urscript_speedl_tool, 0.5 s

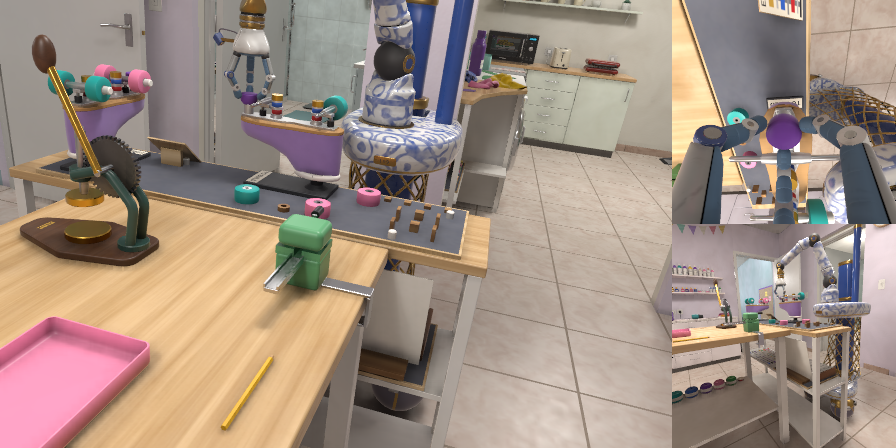R -190 234 1335, 0 100 0, 78 0 63, 42, tips 0 -30 147, 24 14 147, -25 14 147. Base. Camera 1246, 4 39 92, 100 -10 0

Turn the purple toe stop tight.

speedl(in_tool([0.000, 0.000, 0.001, 0.00, 0.00, -0.79]), a=5)
rq_move(174)
set_thumb([0.000, 0.000, 0.000])
set_index([0.004, 0.002, 0.000])
set_middle([-0.004, 0.002, 0.000])
set_base([0.000, 0.000, 0.000])
